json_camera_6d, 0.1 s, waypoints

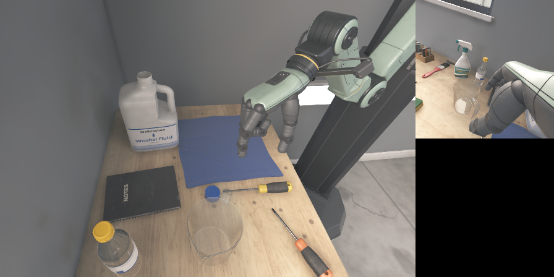R 118 19 458, -7 91 40, -94 7 -34, 53, tips 20 6 149, 19 105 150, 8 52 90, -14 48 80. Camera 594, 5 -69 -72
{"arm": {"position": [0.118, 0.019, 0.458], "rotation": [0.337, 0.398, -0.853, -0.939, 0.071, -0.337], "gripper": 0.053, "thumb": [0.020, 0.006, 0.149], "index": [0.019, 0.105, 0.150], "middle": [0.008, 0.052, 0.090], "ring": [-0.014, 0.048, 0.080]}}

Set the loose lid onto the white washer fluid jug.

{"arm": {"position": [0.098, 0.028, 0.514], "rotation": [0.116, 0.272, -0.955, -0.982, -0.115, -0.152], "gripper": 0.054, "thumb": [0.020, 0.006, 0.149], "index": [0.019, 0.106, 0.150], "middle": [0.009, 0.053, 0.090], "ring": [-0.013, 0.049, 0.080]}}
